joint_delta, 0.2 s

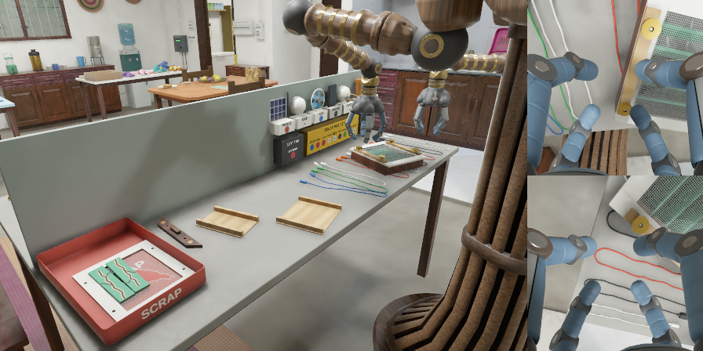R joints 64 76 -98 134 74 -94 73, 487 -238 961, 1 0 -100, 100 -5 1, 63, tips 0 -42 179, 41 0 179, 1 41 179, -40 0 178. L joints 27 102 -114 115 90 -63 -125, 568 39 946, 1 0 -100, 86 -52 1, 64, tips 0 44 179, 41 1 179, 1 -40 178, -41 0 179. Torso joints 362. Base. Camera -589 1009 1397, 85 -36 -39, -40 -91 -3

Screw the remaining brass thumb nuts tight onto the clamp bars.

R537528543516554485474533t500482500i519500500m499519500r481500500 L544539523590511498537533t500517500i519499500m499480500r481500500 B500500500
